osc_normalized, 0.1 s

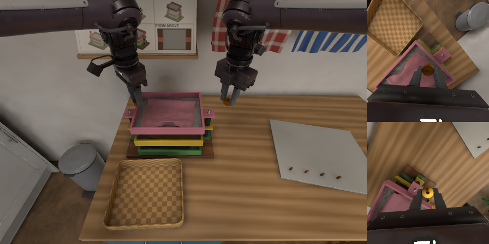R 559 -148 250, 0 0 -100, -76 -65 0, 27. L 558 157 249, 0 -1 -100, 76 65 0, 29. Base. Head 0 47. Camera 137 3 593, 68 0 -73, 0 -100 0

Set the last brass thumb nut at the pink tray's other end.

[0.000, 0.000, 0.000, 0.000, 0.000, 0.000, 0.99, 0.000, 0.000, 0.000, 0.000, 0.000, 0.000, 1.00, 0.009, 0.080, 0.000, 0.000, 0.000]
